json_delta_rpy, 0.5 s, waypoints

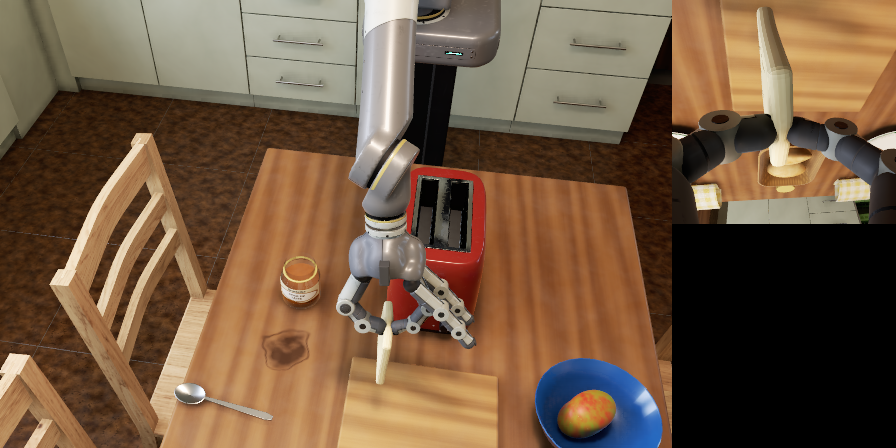R 838 34 955, 33 12 -94, -6 99 11, 6, tips 0 -18 158, 30 118 162, 0 11 160, -30 118 162. Camera 1473 51 1849, -68 -11 -72, -16 99 0

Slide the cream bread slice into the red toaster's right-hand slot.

{"arm": {"position": {"x": -49.2, "y": 49.1, "z": 84.2}, "rotation": {"roll": -5.2, "pitch": 1.1, "yaw": -2.4}, "grip": 0.02, "thumb": {"thumb_x": 0.0, "thumb_y": 0.5, "thumb_z": -0.9}, "index": {"index_x": 0.0, "index_y": 2.0, "index_z": -2.0}, "middle": {"middle_x": 0.0, "middle_y": -1.0, "middle_z": -0.9}, "ring": {"ring_x": 0.0, "ring_y": 2.0, "ring_z": -2.0}}}
